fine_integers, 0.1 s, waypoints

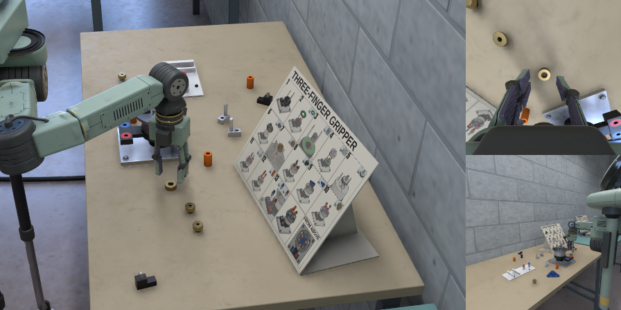R 601 -114 56, 0 0 -100, -97 25 0, 49. Base. Camera 825 -1555 1139, -4 81 -58, 100 7 3
60064,-11391,5632,19290,-24788,22,4875,0,0,0

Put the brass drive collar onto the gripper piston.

60067,-11397,4695,19170,-24894,-15,4873,17,43,-1
